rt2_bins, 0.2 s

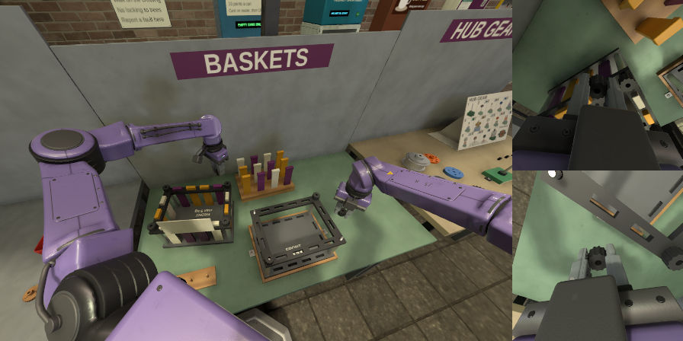R 563 -96 960, 1 0 -100, 8 100 0, 25. L 509 404 997, 0 1 -100, -22 -97 -1, 25. Base. Camera 123 36 1510, 63 31 -71, 45 -90 0

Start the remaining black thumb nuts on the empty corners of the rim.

0 114 127 140 127 129 157 215 119 92 140 127 127 158 215 128 128 128
